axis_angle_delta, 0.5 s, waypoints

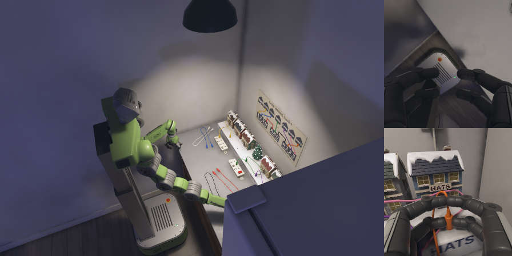R 753 -539 87, 96 -26 -9, -27 -96 -3, 0, tips 19 -7 132, 18 4 131, -18 12 130, -18 -9 130. L 301 190 52, 0 0 -100, 77 -64 0, 25, tips 18 20 131, 18 -21 131, -18 -21 131, -18 21 130. Base. Camera 78 -1061 1532, 21 67 -71, 93 -36 -7

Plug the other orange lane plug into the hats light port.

right position: -0.1 0.0 -0.1; rotation: 0.57 0.82 -0.07 0.8; thumb: 0.0 1.7 -1.4; index: 0.0 -2.3 -2.1; middle: 0.0 -2.5 -1.8; ring: 0.0 2.3 -1.7
left position: 0.1 -0.1 0.0; rotation: 0.19 0.98 0.02 0.1; gripper: 2.6; thumb: 0.0 0.1 0.0; index: 0.0 0.0 0.0; middle: 0.0 0.0 0.0; ring: 0.0 0.0 0.0
base: 0.0 0.0 0.1
